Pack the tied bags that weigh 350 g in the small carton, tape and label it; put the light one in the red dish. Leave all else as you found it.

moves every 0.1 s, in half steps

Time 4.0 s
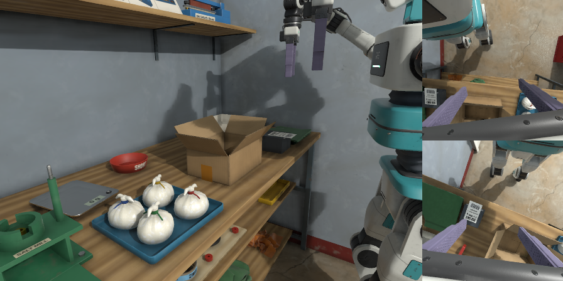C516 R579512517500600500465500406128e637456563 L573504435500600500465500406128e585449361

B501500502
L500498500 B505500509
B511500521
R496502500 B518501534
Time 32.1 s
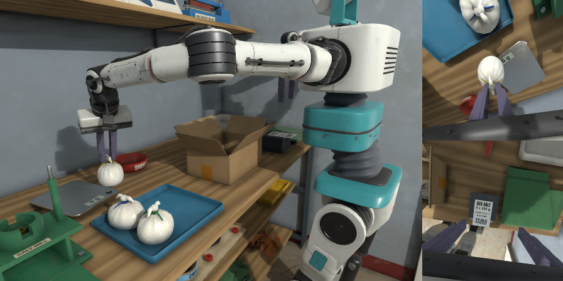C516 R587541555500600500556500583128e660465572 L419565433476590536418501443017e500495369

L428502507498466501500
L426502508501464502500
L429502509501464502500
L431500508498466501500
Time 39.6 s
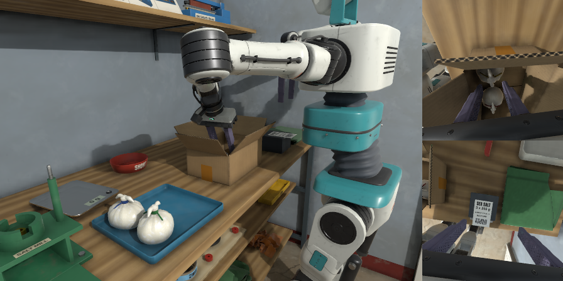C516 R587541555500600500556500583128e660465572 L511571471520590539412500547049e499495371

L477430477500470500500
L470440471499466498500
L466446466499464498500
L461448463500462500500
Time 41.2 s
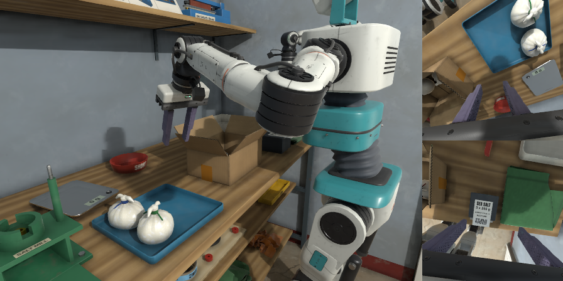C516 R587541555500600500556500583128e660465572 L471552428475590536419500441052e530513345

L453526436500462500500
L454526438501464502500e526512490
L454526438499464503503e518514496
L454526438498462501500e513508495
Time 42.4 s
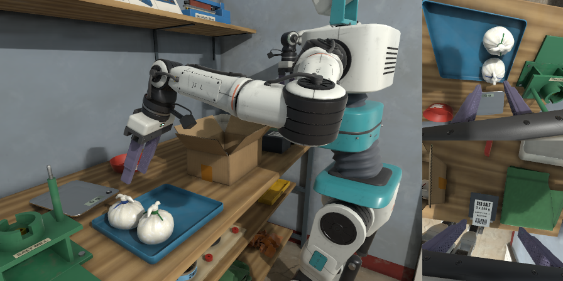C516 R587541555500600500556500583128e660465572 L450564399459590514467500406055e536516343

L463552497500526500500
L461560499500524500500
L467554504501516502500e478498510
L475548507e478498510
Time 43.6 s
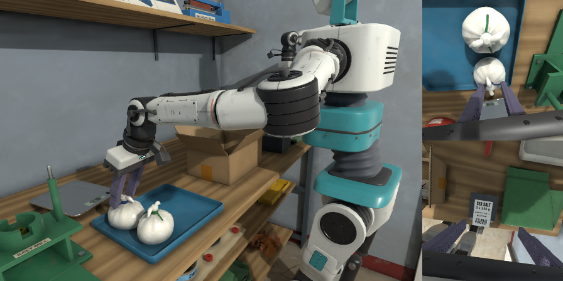C516 R587541555500600500556500583128e660465572 L440582400462590521451500413041e529513346

L500500500500500500470
hold
hold
hold
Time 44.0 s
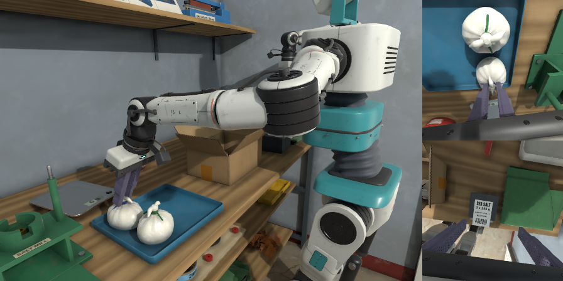C516 R587541555500600500556500583128e660465572 L440582400462590521451500413018e529513346

hold
hold
L500486500
L495472504
L473456520
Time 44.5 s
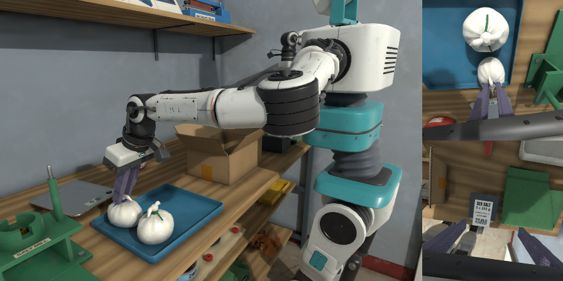C516 R587541555500600500556500583128e660465572 L439579400462590521451500413017e529513346

L449448536500498500500
L429460550
L419480558499498503500
L415488559
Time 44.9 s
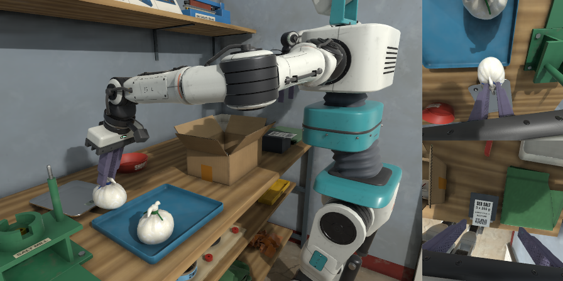C516 R587541555500600500556500583128e660465572 L425572410462590521452500412017e513503355

L416488561501498502500
L416490561e428464588
L415490559
L417492558499498503500
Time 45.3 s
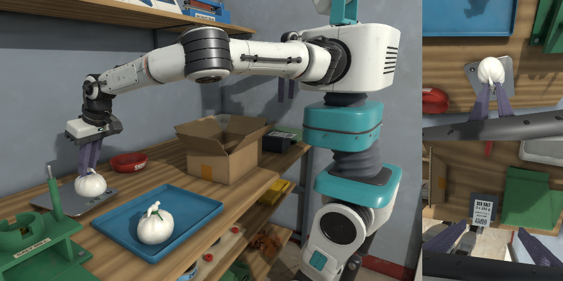C516 R587541555500600501556500583128e660465572 L406570424462590521453501412017e497494375

L416490556
L432504546501498502500
L447518535
L458526524499498503500
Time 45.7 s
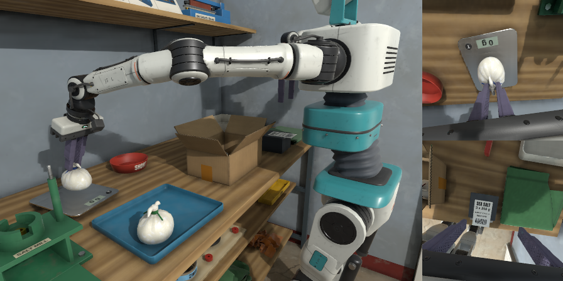C516 R587541555500600501556500583128e660465572 L391571434462590521454501411017e488498399

L479536512
L494540500498498501540
L498522494
L499504498
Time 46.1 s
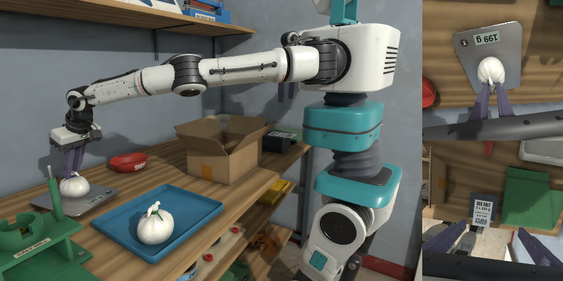C516 R587541555500600500556500583128e660465572 L388578436461590520455500411026e487504408

hold
hold
hold
hold
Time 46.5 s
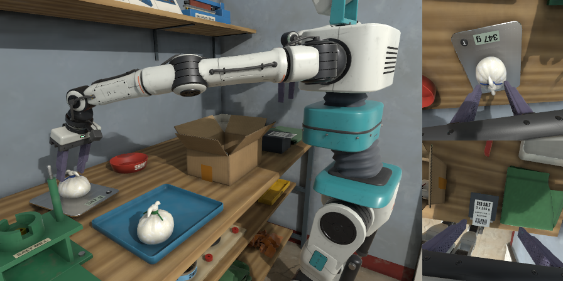C516 R587541555500600500556500583128e660465572 L388578436461590520455500411057e487504408

hold
L500500500500500500460
L500500500500500500460
L500500500500500500460
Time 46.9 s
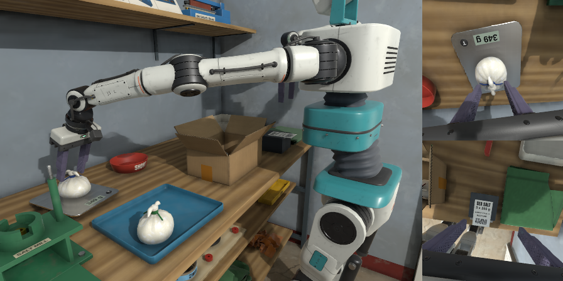C516 R587541555500600500556500583128e660465572 L388578436461590520455500411057e487504408

hold
L500500500500500500460
L500500500500500500468
hold
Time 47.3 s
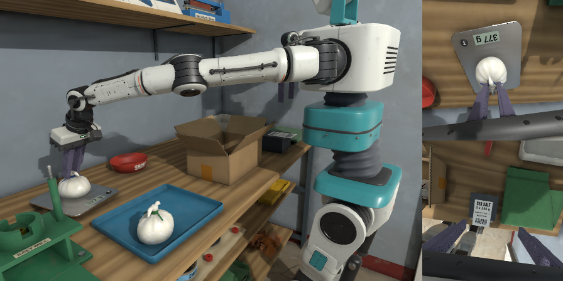C516 R587541555500600500556500583128e660465572 L388578436461590520455500411019e487504408

hold
hold
hold
L500496500
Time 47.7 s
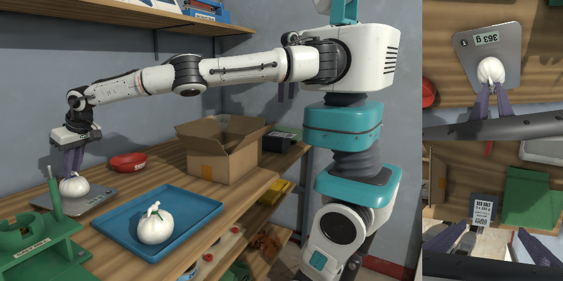C516 R587541555500600500556500583128e660465572 L388578436461590520455500411017e487504408

L500484500500502500500
L505464502500506500500
Re500500500 L524442513501516502500e504450447
L548432525503524501500
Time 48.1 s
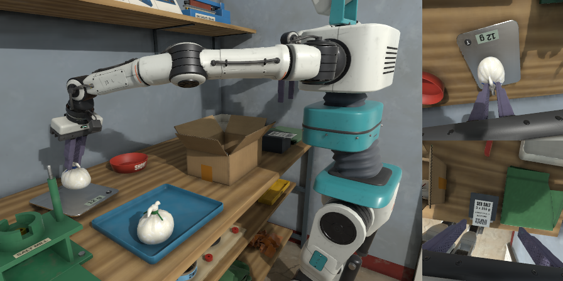C516 R587541555500600500556500583128e660465572 L391570438462590523447499415017e487498403

L570438534502530499500
L580446543500532500500
L583450546502532499500
L586450547501532497500
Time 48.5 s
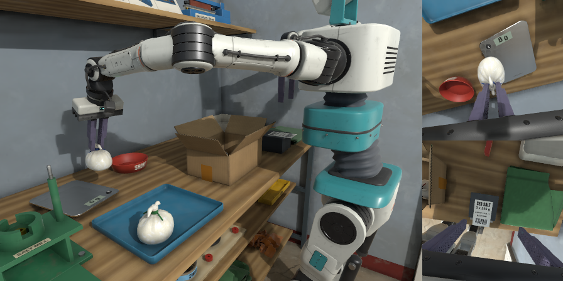C516 R587541555500600500556500583128e660465572 L409558447469590531429500430017e492491386

L585450545501532497500
L586450547500530500500e516486468
L585450545500530500500e514484476
L585450545502532499500
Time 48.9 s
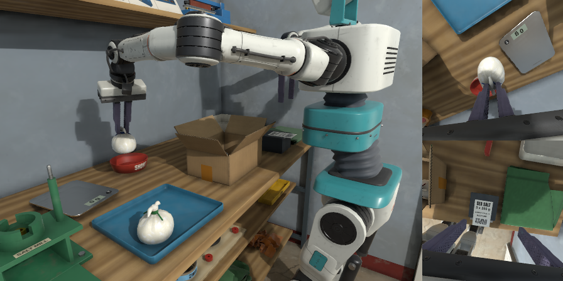C516 R587541555500600500556500583128e660465572 L428548457477590537415500448017e495488379

L585450545502532499500
L585450545500532500500
L587452547499532498500
L587456547499530498500
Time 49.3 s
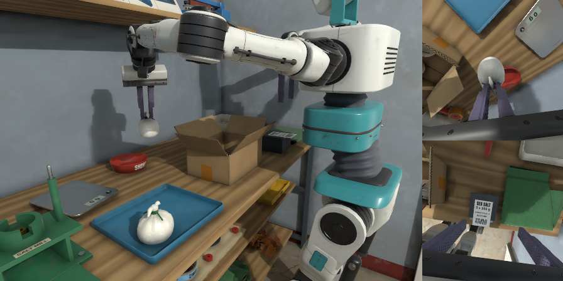C516 R587541555500600500556500583128e660465572 L447538467487590541405500470017e497486377

L590462548502530499500e498486507
L593472549502532499500e499482509
L593486549500532500500e498482511
L593496549500532500500
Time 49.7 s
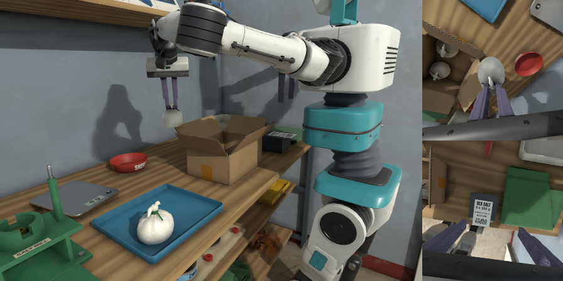C516 R587541555500600500556500583128e660465572 L467534478497590543400500494017e496483379

L595504548502532499500
L594514546502530499500
L589528544499530498500
L584538544499532498500e486496537
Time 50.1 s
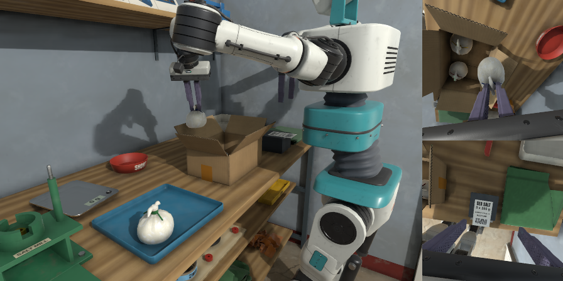C516 R587541555500600500556500583128e660465572 L487538489508590543402500517017e494482385

L579550541500532500500e487496539
L573560535500530500500e486504537
L562572530502530499500e485512542
L547584523502530499500
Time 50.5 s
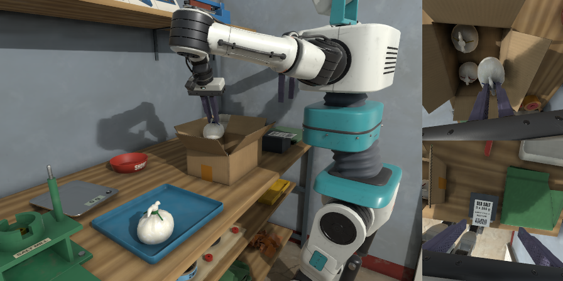C516 R587541555500600500556500583128e660465572 L503553497518590540409500541017e491483394

L526592512500528500500
L510594503500526500500
L502584499500522500500
L499570498500516500500e494526524
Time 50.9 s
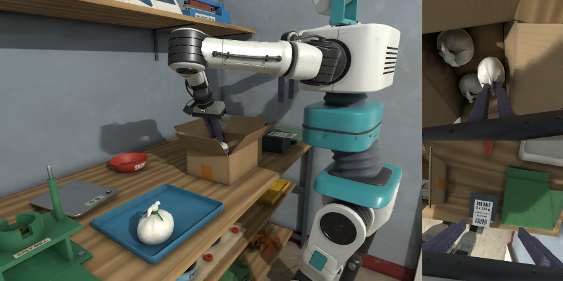C516 R587541555500600500556500583128e660465572 L505573498525590536418500557017e488491401

L499556498e496518518
L500544500501500502532e498512511
L499522498e500506504
L499502498500500500500
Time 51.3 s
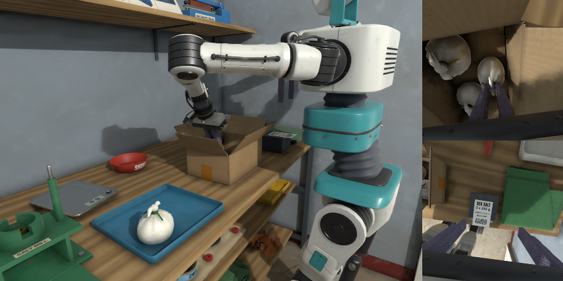C516 R587541555500600500556500583128e660466572 L505581498525590536419500558017e487494403

L500496500
hold
hold
hold
hold
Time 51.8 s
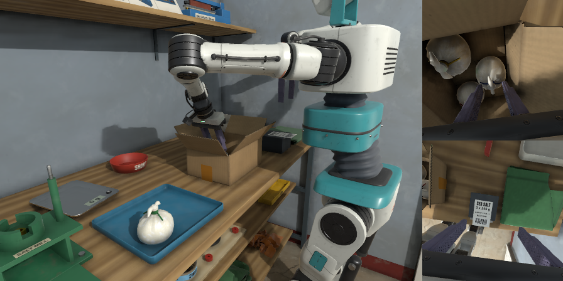C516 R587541555500600500556500583128e660466572 L505581498526590536419500558049e487494403

L499464498500494500500
L499432498500488500500
L497430492500478500500
L494446485500468500500
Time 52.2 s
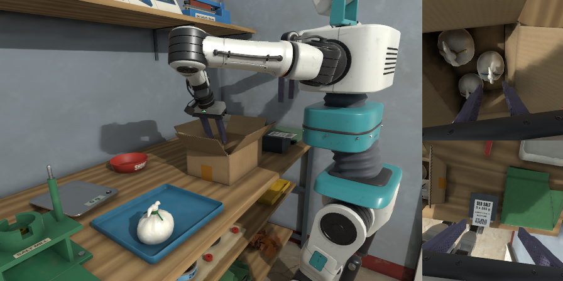C516 R587541555500600500556500583128e660466572 L505570497522590538413500550049e488490399

L491462480500464500500
L490474478499464498500e511482462
L488480474499464498500
L488480473500464500500
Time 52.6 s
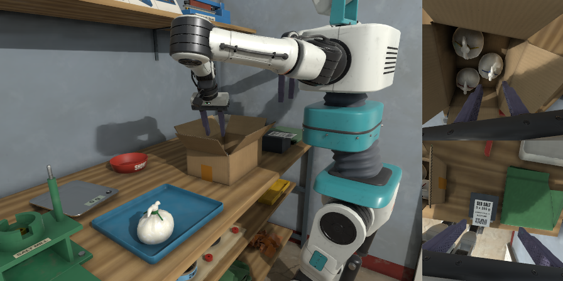C516 R587541555500600500556500583128e660465572 L503563492511590543403500524049e491486390

L486480469500464500500
L487478464498464501500
L486478462497464499500
L484478463499464498500
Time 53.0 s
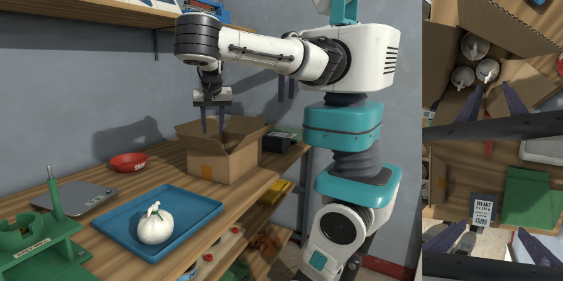C516 R587541555500600500556500583128e660465572 L500558484498590544400500496049e495487380

L484480463500464500500
L486480462500466500500
L486478462500466500500
L484478461498464501500
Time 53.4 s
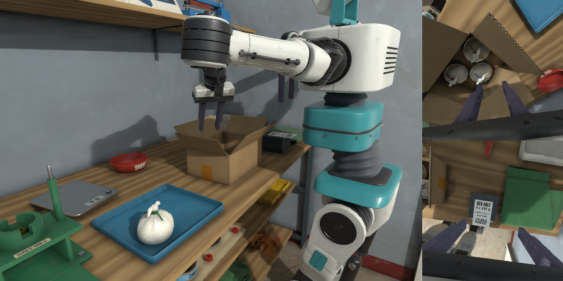C516 R587541555500600500556500583128e660465572 L497554477488590543404500472049e499489372

L484480461498464501500
L485482461500464500500
L485484461500464500500
L485484461499464498500
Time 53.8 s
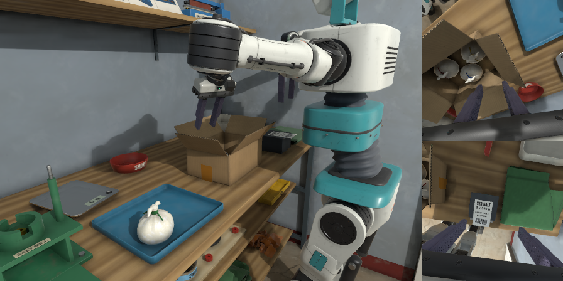C516 R587541555500600500556500583128e660465572 L493549467475590537418500443049e502491367

L485486461499464498500
L485490459498464501500
L484492457498464501500
L483492455500464500500
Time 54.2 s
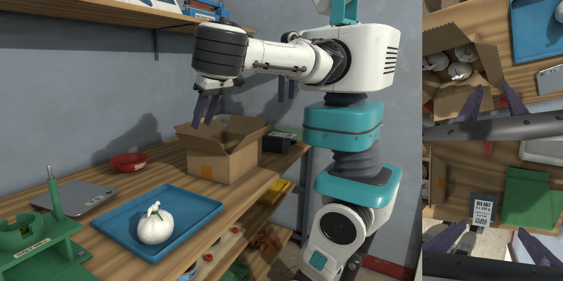C516 R587541555500600500556500583128e660465572 L490546458466590528437500423049e504493364

L483496455500464500500
L483500455498466501500
L483502455498464501500
L483504455499464498500
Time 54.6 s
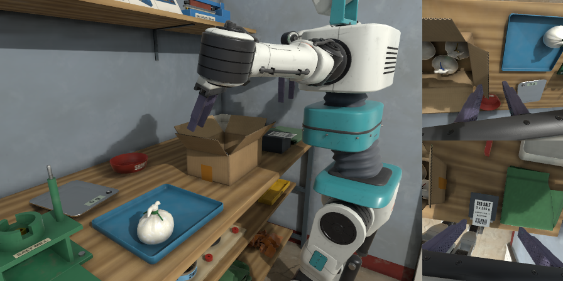C516 R587541555500600500556500583128e660465572 L486546449460590519457500410049e507496361

L483506453499464498500
L483508453498464501500
L484508457498464501500
L485510459500464500500
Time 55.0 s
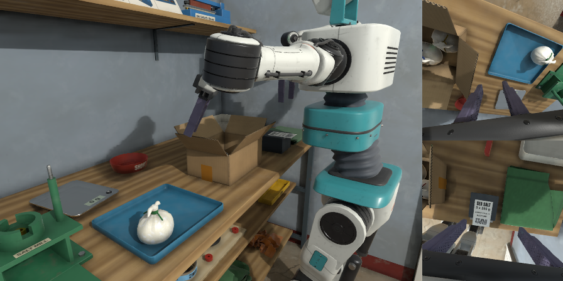C516 R587541555500600500556500583128e660465572 L482547437457590506487500401049e509498359

L484512457500464500500
L486512456498464501503
L487512458498464501500
L485514459500464500500
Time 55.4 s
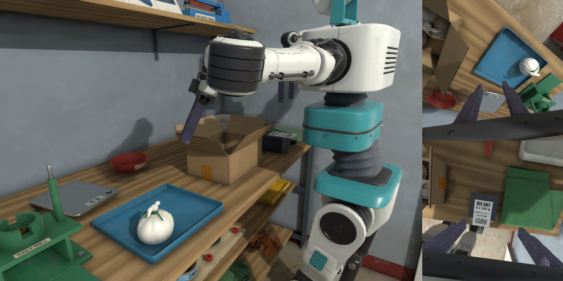C516 R587541555500600500556500583128e660465572 L479550428457590493515500401049e510499358

L484514457500464500500
L486514456500464500500
L487514458500464500500
Re500500500 L486514456498464501500e505512496
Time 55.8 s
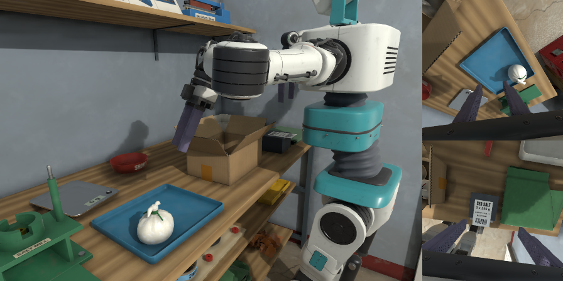C516 R587541555500600500556500583128e660465572 L476553418461590482542500409052e512501356

L486516456498464501500
L487514458500464500503
L487514458500464500500
L487514458500466500500
